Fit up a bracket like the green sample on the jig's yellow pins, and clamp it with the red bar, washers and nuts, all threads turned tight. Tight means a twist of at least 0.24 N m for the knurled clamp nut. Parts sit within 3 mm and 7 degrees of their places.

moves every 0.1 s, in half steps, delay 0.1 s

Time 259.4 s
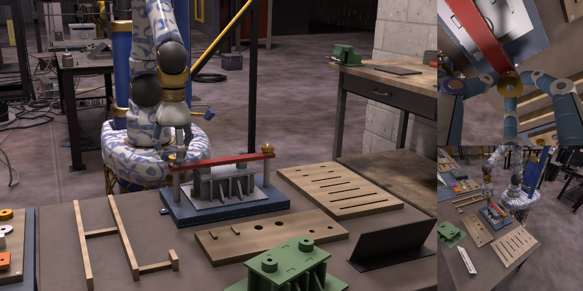C519 R473598527500600500430499429030t500477646i520511647m481512646e450490590

R502498501498616499500
R502498501500616500500i486494493m511491494
R500498500500614500500
R500498500500614500500t500508497i488494495m509492495
R500498500500614500500t500503499i496497498m504497498
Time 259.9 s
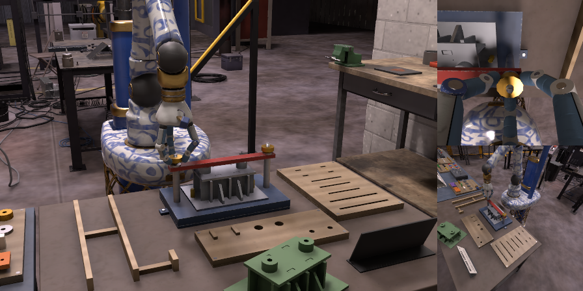C519 R473598527500600500403500525029t500477646i519512646m481511646e451490590

R500498500500612500500t500499500i501500500m500501500
R500498500500578500500i502500500m500501500
R500500500500534500500t500498500i502501500m499501500
Rt500498500i502501500m498501500
Rt500496500i503502500m497502500
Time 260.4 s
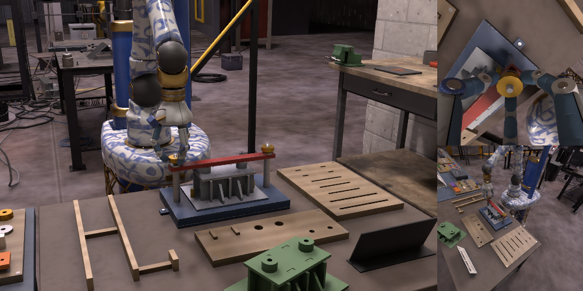C519 R473598527500600500447500585034t500475647i522512647m480513647e451490590

Rt500498500m497501500
Ri502502500m497501500
R500498500500474500500
R500498500500430500500
R500500500500398500500t500499500m499500500
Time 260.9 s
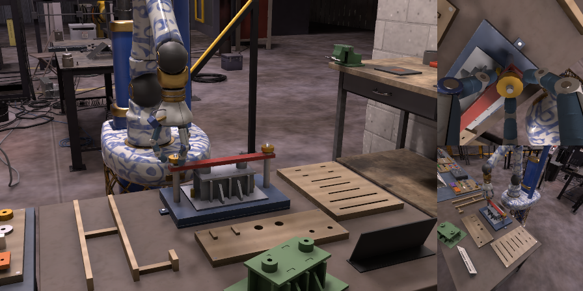C519 R473598527500600500442500581041t500472647i525514647m476514647e451490590

R500500500500388500500
R500500500500386500500
R500500500500386500500
R500500500500386500500
R500500500500386500500
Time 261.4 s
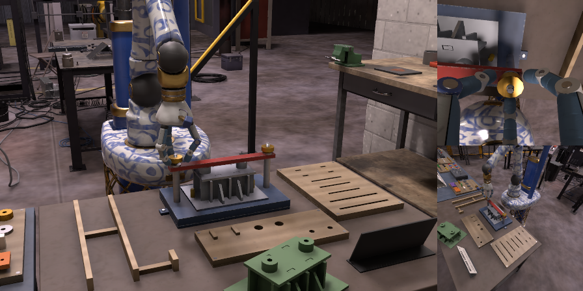C519 R473598527500600499400500497042t500471647i525514647m475514647e451490590

R500498500500384500500
R498498499500384500500
R500500500500386500500
R500500500500386500500
R500500500502386501500
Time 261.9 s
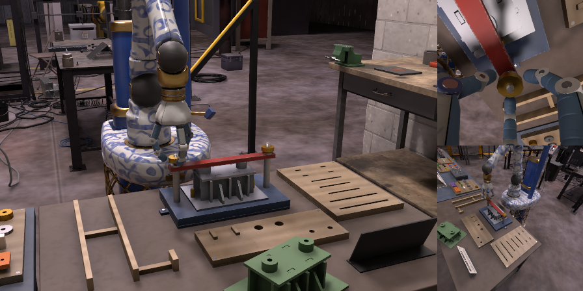C519 R473598527500600499453499412042t500471647i525515647m475514647e450490590

R500500500502386501500
R500500500500386500500
R500500500500386500500
R500500500500384500500
R500500500500384500500
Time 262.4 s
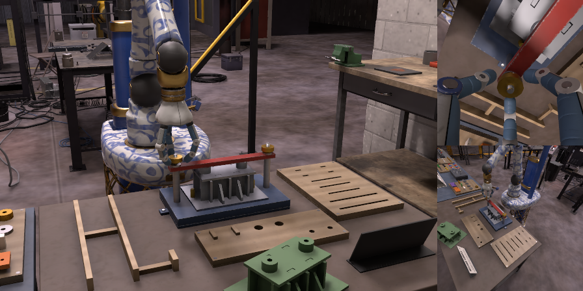C519 R473598527500600499552499414042t500471647i525515647m475514647e450490590

R500500500500386500500
R500498500500386500500
R500500500500386500500
R500500500500386500500
R500500500500384500500
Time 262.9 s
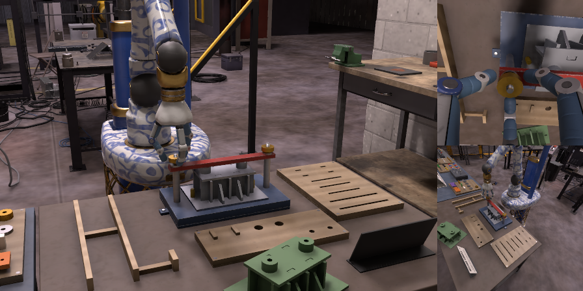C519 R473598527501600499600499502042t500471647i525515647m475514647e449490590

R500498500500384500500
R499498502500386500500
R500500500499386502500
R500500500500386500500t500505500i495497500m505497500
R500500500500386500500
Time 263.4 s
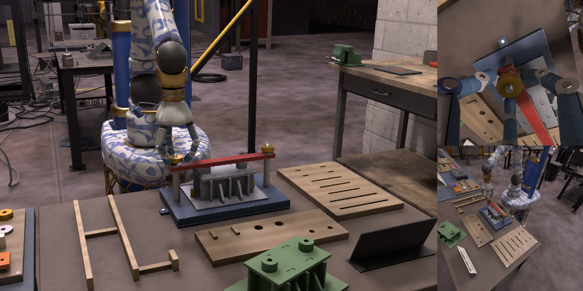C519 R473598527500600500549500587042t500471647i525515647m475514647e449490589

R498500499498410499500t500505500i495497500
R500500500498454499500t500501500i495497500m505497500
R500500500500488500500t500502499i498499499m502499499
Rt500505498i494496497m507497497
Rt500509497i489494495m511495495
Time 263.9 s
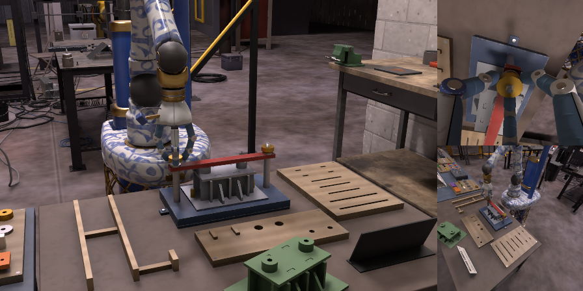C519 R473598527500600500489500599032t500475647i521512647m479511647e449490589

R500498500500524500500t500510496i487492494m513493494
R500498500500568500500
R500498500500602500500
R500498500500614500500
R499498502500616500500
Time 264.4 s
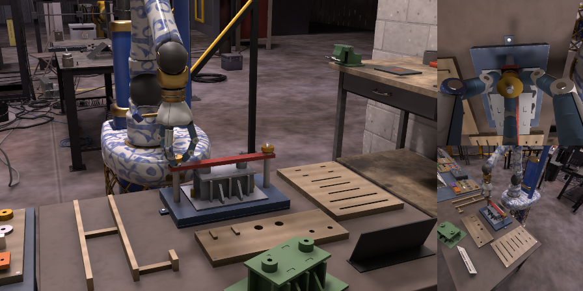C519 R473599527500600500531500595030t500477646i520511647m481511646e449490589

R497498501500616500500
R498498499500614500500
R500498500500614500500
R499498502500616500500
R499498502500616500500
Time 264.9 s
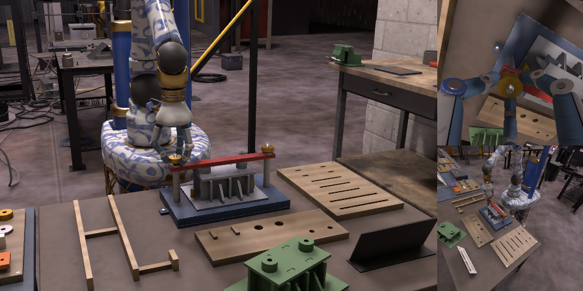C519 R473599527500600499598500521030t500477646i520511647m481511646e450490590

R499498502502614501500
R499498502501614498500
R499498502500614500500
R499498502500616500500
R499498502500616500500
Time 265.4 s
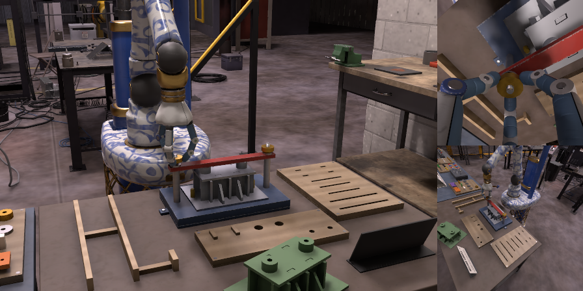C519 R473599527500600499568499427030t500477646i520511647m480512647e450490590

R499498502500614500500
R499498502500614500500i487494494m512492494
R499498502500616500500
R499498502500616500500
R500498500500614500500
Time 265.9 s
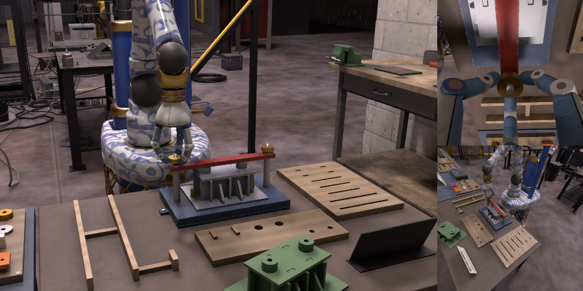C519 R473599527500600499471499404030t500477646i520512647m481512646e450490590

R500498500500614500500
R499498502500616500500
R499498502500616500500
R500498500500614500500
R500498500498614499500
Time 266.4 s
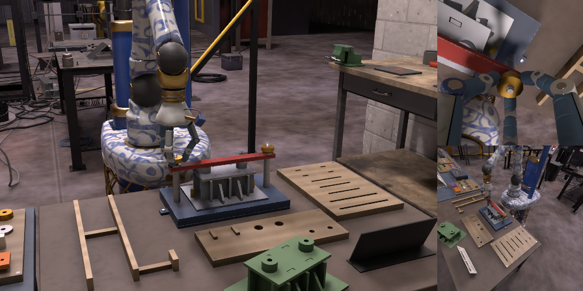C519 R473599527500600500403500477030t500477646i520511647m481511646e451490590

R500498500498614499500
R500498500500614500500t500504498i493497497m506496497
R500498500500616500500t500501500i500500501m501500500
R500498500500590500500t500499500i501500500m499501500
R500498500500546500500t500498500i501501500m499501500
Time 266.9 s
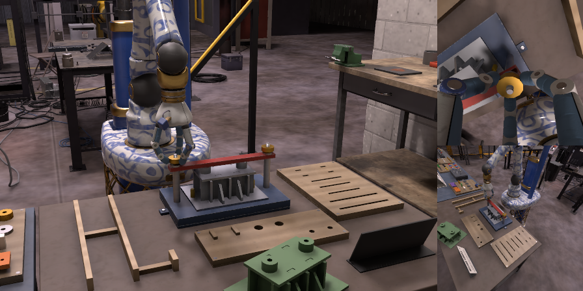C519 R473599527500600499431500572031t500476646i520512647m480512647e451490590

Ri501501499m498501499
Rt500497500i502502500m498501500
Ri503502500m497501500
R500500500500496500500i503502500m497501500
R500500500500462500500
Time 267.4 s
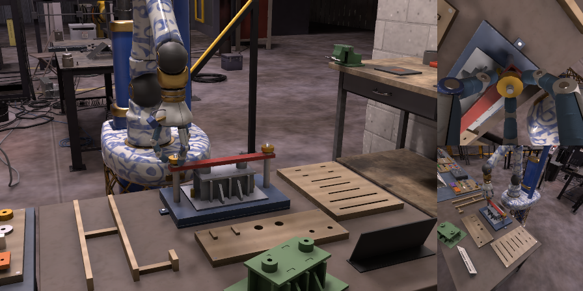C519 R473599527500600499447500585038t500472646i523513647m477514646e451490590

R499500502500418500500
R499500502500392500500t500499500
R500500500500386500500
R500500500500386500500
R498500499500386500500
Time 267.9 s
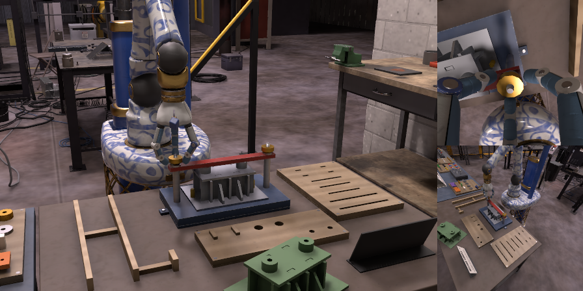C519 R473599527500600499405500531041t500471646i525514647m475514646e451490590

R498498499500386500500
R500498500500386500500
R500500500500386500500
R500500500500386500500
R500500500500386500500
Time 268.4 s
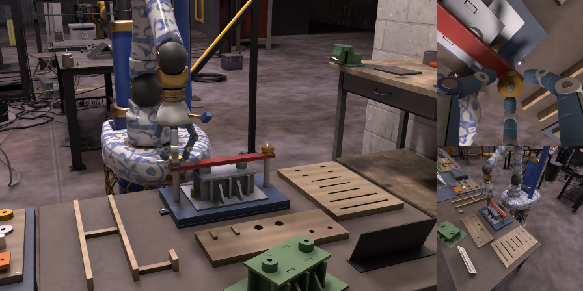C519 R473599527500600499425499434042t500471646i525514647m475514646e450490590

R500500500500384500500
R500500500500384500500
R500500500500386500500
R500500500502386501500
R500500500502386501500
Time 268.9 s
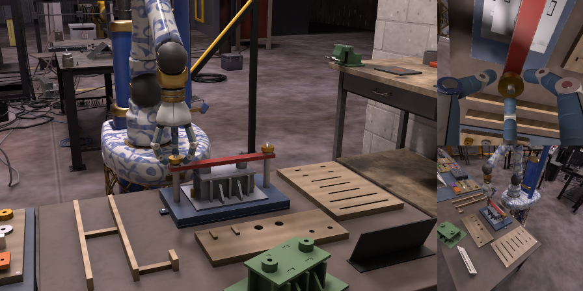C519 R473599527500600499519499402042t500471646i525514647m475514646e450490590

R501500498500386500500
R500498500500386500500
R500498500500386500500
R500500500500384500500
R500500500500384500500
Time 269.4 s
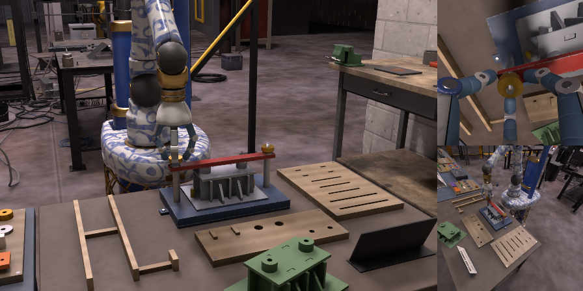C519 R473599527500600500594500467042t500471646i525514647m475514646e450490590

R500500500500386500500
R500500500500386500500
R500500500500386500500
R500500500500386500500
R500500500500386500500t500501500i498499500m501499500
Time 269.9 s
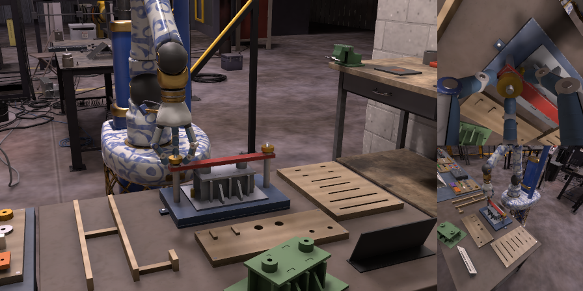C519 R473599527500600500576500565042t500471646i525514647m475514646e449490589

R500498500500384500500t500505500i495497500m504498500
R500498500500388500500
R500500500498422499500t500505500i495497500m504498500
Rt500500501i495497500m504498500
R499500502500494500500t500499500i499500499m504498500
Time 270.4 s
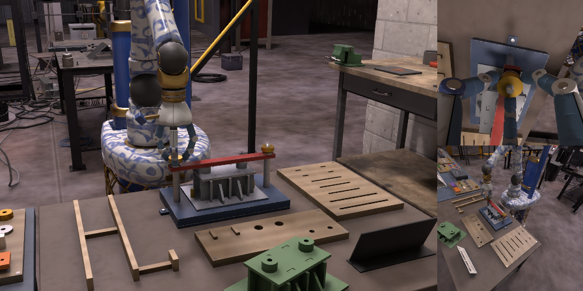C519 R473599527500600500492500600034t500475647i521512647m479513646e449490589

Rt500503499i496498498m502499499
R500500500500504500500t500508497i492496496m506496497
R500500500500538500500t500509497i490494496m507496496
R500498500500582500500
R500498500500608500500t500508497m508495496
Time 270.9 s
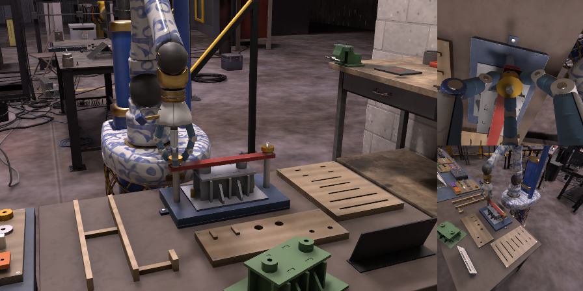C519 R473599527500600499499501600031t500476647i520511647m480512646e449490589

R500498500500614500500t500509497i489494496m509494496
R500498500500614500500t500510496i488493494m510493495
R500498500500614500500m511493495
R500500500500616500500i488493494
R498498499500616500500
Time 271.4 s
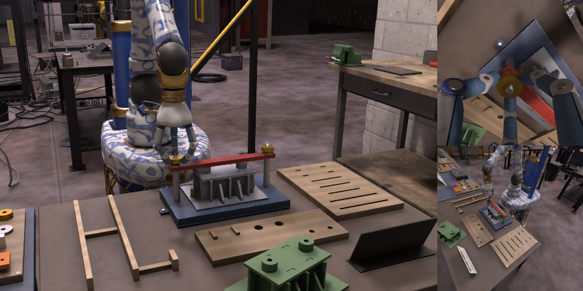C519 R473599527500600499584500554030t500476646i520511646m480512646e449490589

R500498500500614500500
R500498500500614500500
R499498502500616500500
R499498502500616500500
R497498501500614500500
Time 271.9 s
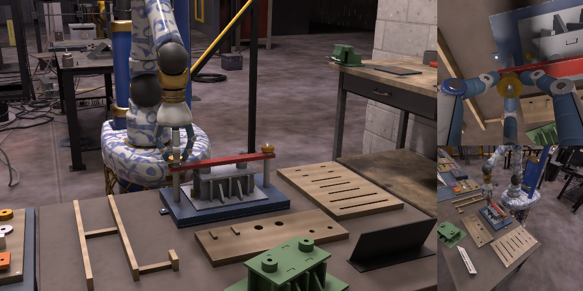C519 R473599527500600499589500454030t500477646i520511646m480512646e450490589

R499498502501614498500
R499498502500616500500
R499498502500616500500
R500498500500614500500i488492494m510491494
R499498502500614500500
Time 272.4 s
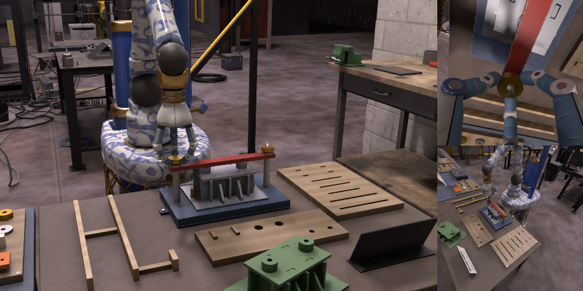C519 R473599527500600499505499400030t500477646i520512646m480512646e450490590

R499498502500616500500
R499498502500616500500
R499498502500614500500
R499498502500614500500
R499498502500614500500
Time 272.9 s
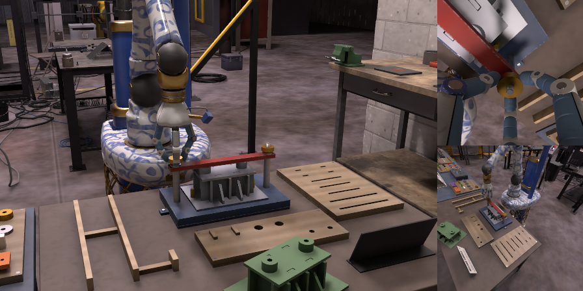C519 R473599527500600500417500445030t500477646i520511646m481512646e451490590

R500498500500614500500
R500498500499616502500
R500498500499616502500t500509497i489494496m508494497
R500498500500614500500t500504499i496497499m504497499
R500498500500612500500t500499500i501500500m500501500
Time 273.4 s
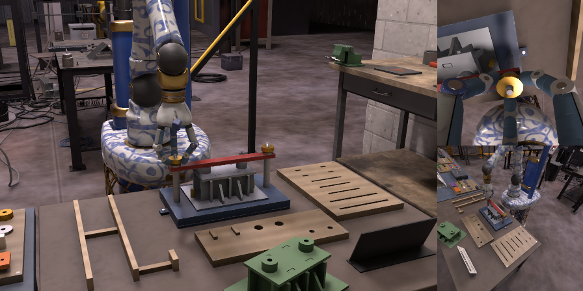C519 R473599527500600500410500544030t500476646i520511646m480511646e451490590

R500498500500578500500t500499500i501500500m499500500
R500500500500534500500t500498499i502501499m499500499
Rt500498499m498500499
Rt500497500i502502500m497501500
R500500500500496500500m497501500
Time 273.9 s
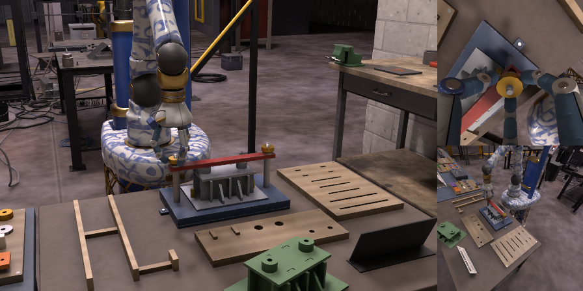C519 R473599527500600500447500585035t500474646i522512646m478513646e451490590

R500500500500462500500i503502500m498501500
R500500500500418500500
R500498500500392500500m499500500
R500498500500386500500
R499500502500386500500
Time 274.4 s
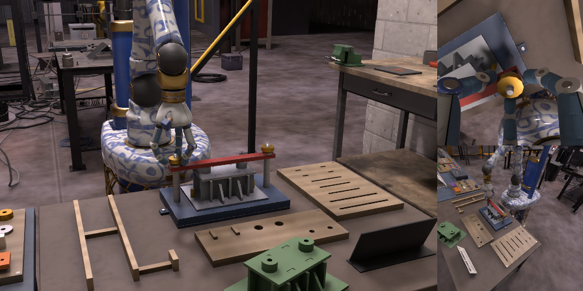C519 R473599527500600500414500550041t500472647i525514646m476514646e451490590

R500500500500386500500m499501501
R500500500500384500500
R500500500500384500500t500499500
R500500500500386500500
R500498500501386498500
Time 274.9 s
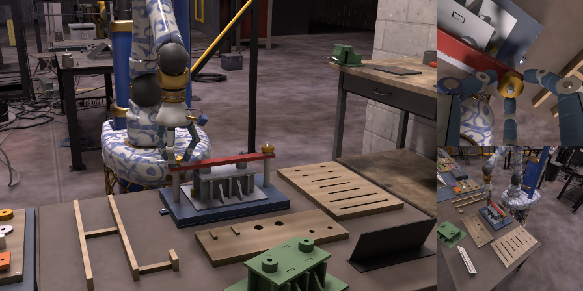C519 R473599527500600499413499450042t500472647i525514646m474515647e451490590

R500498500501386498500
R500500500500386500500
R500500500500386500500
R500500500500386500500
R498500499500384500500
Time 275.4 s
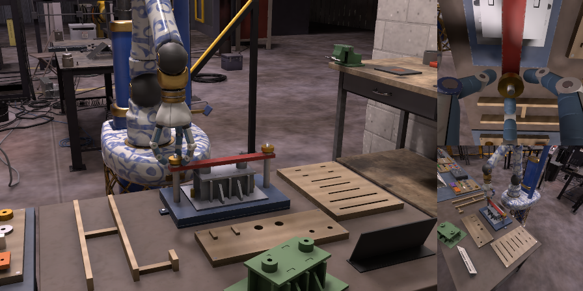C519 R473599527500600499498499400042t500471647i525514646m474515647e450490590

R500500500500384500500
R500500500500386500500
R500500500500386500500
R500500500500386500500
R500498500500386500500
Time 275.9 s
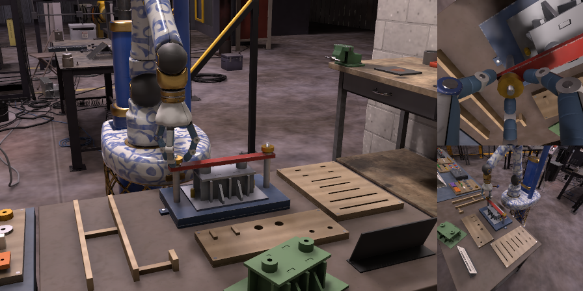C519 R473599527500600499586499448042t500471647i525514646m474515647e450490589

R500498500500386500500
R500500500500384500500
R500500500500384500500
R500500500500386500500
R500500500498386499500
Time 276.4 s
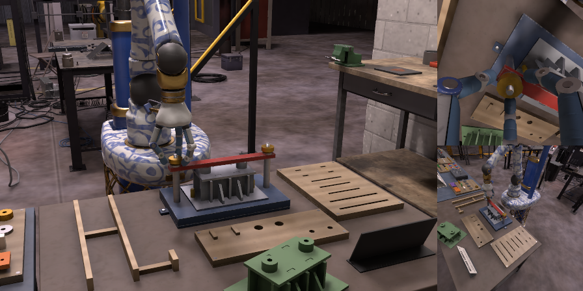C519 R473599527500600500588500548042t500471647i525514646m474515647e449490589

R500500500498386499500t500502500i499500500m502499500
R500500500500386500500t500505500i496498500m505497500
R500498500500388500500
R500500500500422500500t500505500i496498500m505497500
R499500502500466500500t500501500i496498500m505497500
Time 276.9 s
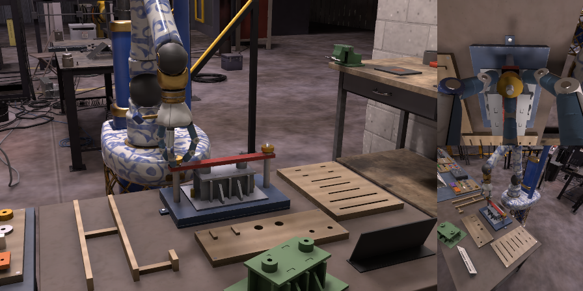C519 R473599527500600500504500600036t500474647i523513646m478513647e449490589

Ri496498500m502499500
Rt500504499i497498499m505498498
Rt500516494i485491492m517490491
Rt500523490i476487486m525486485
R500500500500504500500t500521490
R500498500500536500500
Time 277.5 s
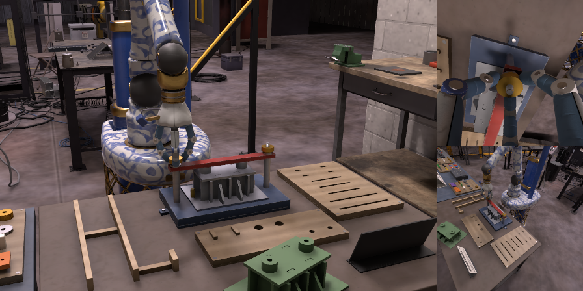C519 R473599527500600500489500599029t500477647i520511646m481511646e449490589

R500498500500576500500t500522489i475485485m526484483
R499498502500600500500t500521489i476486485m525484484
R499498502500608500500t500523488i473484483m528483481
R499498502500608500500t500526486i471483480m530481478
R499498502500608500500t500527485i470482479m532481477
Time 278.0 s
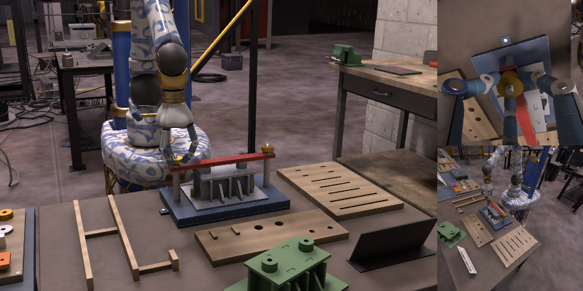C519 R473599527500600500552500586029t500477646i519511646m481511646e449490589

R499498502500608500500
R500498500502608501500
R500498500502608501500
R499498502500608500500
R499498502500608500500
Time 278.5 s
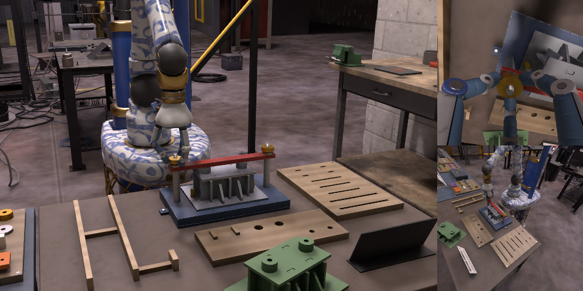C519 R473599527500600500600500505028t500478646i519511646m481511646e450490589

R499498502500606500500
R499498502500606500500
R499498502500608500500
R500498500500608500500
R500498500500608500500
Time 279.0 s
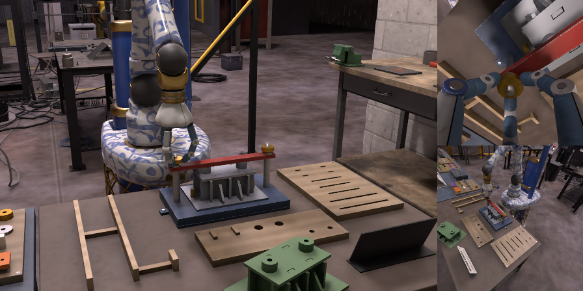C519 R473599527500600499560499420028t500478646i519512646m481512646e450490589

R499498502500608500500
R499498502501608498500t500526486m531479477
R500498500501608498500
R500498500500608500500
R499498502500608500500
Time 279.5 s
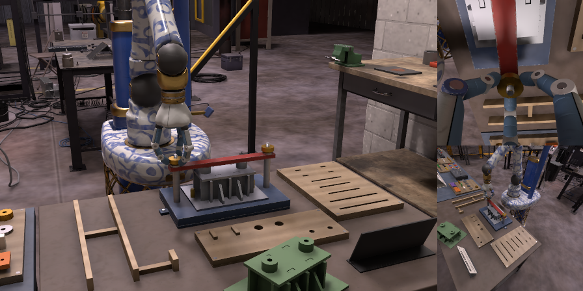C519 R473599527500600500468500405028t500478646i519511646m481511646e451490589

R499498502500608500500
R499498502500606500500
R500498500500606500500
R500498500500590500500
R499498502500568500500
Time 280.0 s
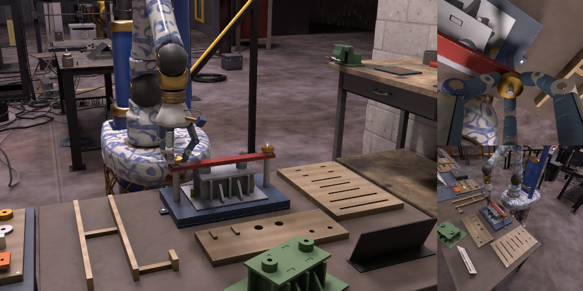C519 R473600527500600500404500473028t500478646i519511646m481511646e451490589

R499498502500556500500t500525487i471482480m531481478
R500498500500552500500t500519491i478486487m524484485
R500498500500552500500t500521490i475485485m526483483
R500498500500552500500t500519491i478487487m522484485
R500498500500552500500t500520490i476487486m524483484
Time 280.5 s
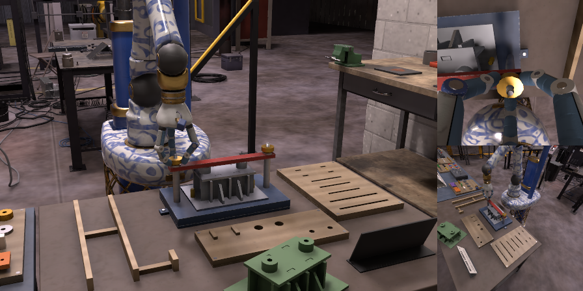C519 R473600527500600500404500527029t500477646i520511646m481511646e451490589

R500498500500552500500t500523488i473485483m527481481
R500498500499554502500t500526486i470484480m529480478
R500498500499554502500t500527485i468484478m530479477
R498498499500552500500m529478477
R498498499500552500500i467485478
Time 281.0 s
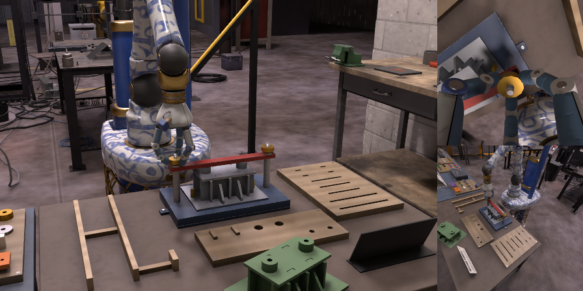C519 R473600527500600500427500568028t500477646i521509646m483512646e452490590

R498498499500536500500
R498498499500516500500i466487478m527476478
R500500500500496500500
Ri465488478m526474478
hold
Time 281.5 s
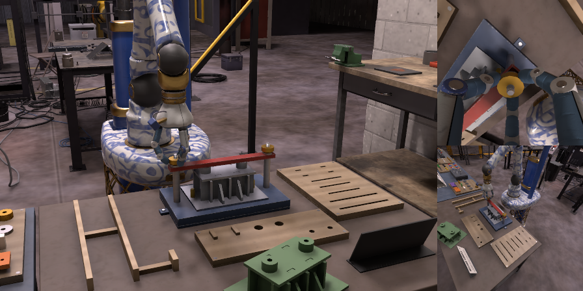C519 R473600527500600500444500583029t500477646i522508646m484514646e452490590

hold
Ri464489478m525473478
Rt500518492i476490488m520483487
R498498499t500504498i494498498m505495498
R498496499t500499500i501500500m500501500
Rt500499500m499501500
R498492499t500499500i501501500m498500500
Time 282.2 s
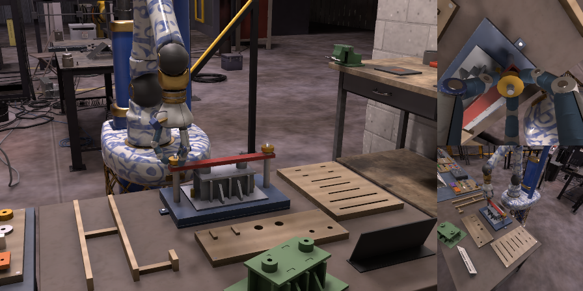C519 R473599527500600500443500582031t500476646i523509646m483514646e452490590

R500480500t500498500i501501500m498500500
R500466500t500494500i504504500m493502500
R500456500i503505500m492502499
R500446500m494501500
R500432500t500499500
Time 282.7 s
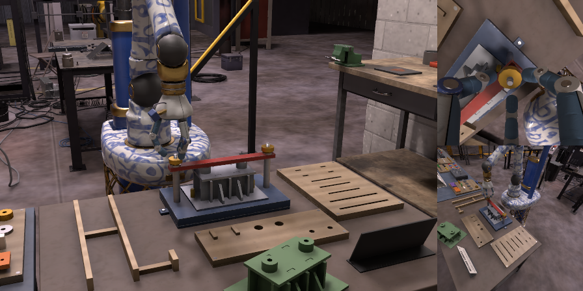C519 R473593527500600499444500583042t500470647i526512646m477516647e450489593

R500426500m499499500
R500438500i500501500
R500458500
R500480500
hold
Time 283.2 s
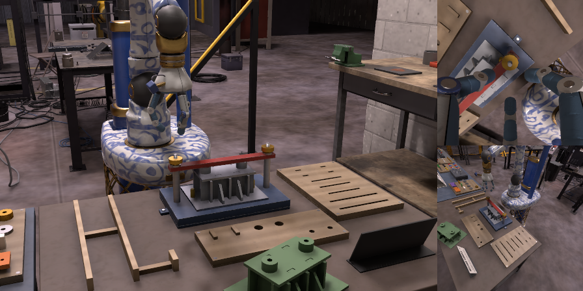C519 R473577527500600499444500583045t500469647i527515646m474516646e446488599

hold
hold
hold
hold
hold
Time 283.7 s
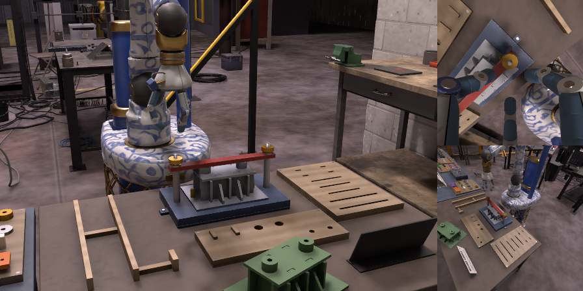C519 R473577527500600500444500583045t500469647i527515646m474515646e446488599

hold
hold
hold
hold
hold
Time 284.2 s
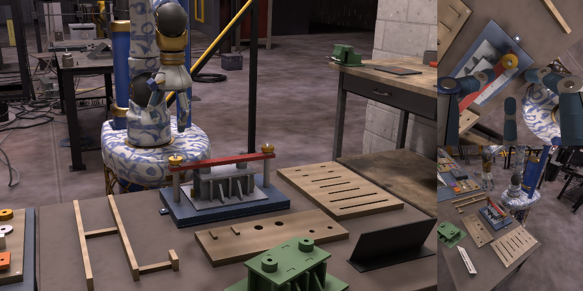C519 R473577527500600500444500583045t500469647i527515646m474515646e446488599

done
